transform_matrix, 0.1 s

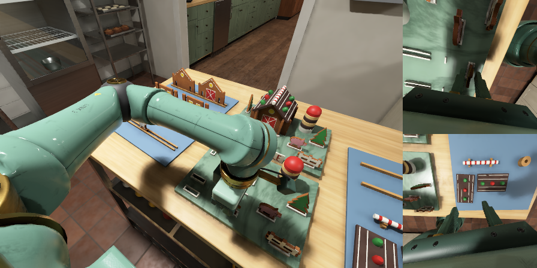R 447 -214 179, 1 1 -100, 26 -96 -1, 55. L 372 104 49, 0 0 -100, -100 0 0, 23. Base. Head 34 43. Camera 166 47 464, 60 41 -68, 56 -83 0
right matrix: 0.964 0.265 0.005 0.447 0.265 -0.964 0.007 -0.214 0.007 -0.005 -1.000 0.179; gripper: 0.055
left matrix: -0.001 -1.000 0.002 0.372 -1.000 0.001 0.001 0.104 -0.001 -0.002 -1.000 0.049; gripper: 0.023
base: 0.000 0.000 0.000
head: 0.599 0.750

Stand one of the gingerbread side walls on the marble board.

right matrix: 0.964 0.265 0.005 0.447 0.265 -0.964 0.006 -0.214 0.007 -0.005 -1.000 0.179
left matrix: -0.001 -1.000 0.002 0.372 -1.000 0.001 0.002 0.104 -0.002 -0.002 -1.000 0.064
